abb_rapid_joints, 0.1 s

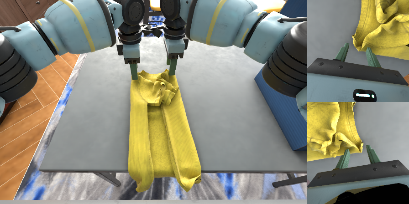R joints 123 5 -92 48 93 -91 -52, 647 -65 39, -6 0 -100, 99 9 -6, 51. L joints 120 9 -86 57 87 -93 -37, 631 68 35, -5 0 -100, -100 -9 5, 52. Torso joints 304. Base. Head 0 54. Camera 218 0 415, 58 0 -81, 0 -100 0
T_ROB_R: MoveAbsJ [123.2,5.2,-91.5,48.4,92.8,-91.1,-51.8], vmax, fine, tool0;
T_ROB_R: g_MoveTo 50.5;
T_ROB_L: MoveAbsJ [119.9,9.2,-85.7,57.5,86.9,-93.2,-37.0], vmax, fine, tool0;
T_ROB_L: g_MoveTo 52.5;
Set_torso [304.5];
Set_base [0.0,0.0,0.0];
Set_head [-0.1,54.5];

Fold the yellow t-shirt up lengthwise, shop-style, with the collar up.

T_ROB_R: MoveAbsJ [121.9,5.3,-91.6,48.4,92.0,-90.1,-51.9], vmax, fine, tool0;
T_ROB_L: MoveAbsJ [118.9,9.2,-85.9,57.6,86.2,-92.3,-36.8], vmax, fine, tool0;
Set_head [-0.1,54.3];
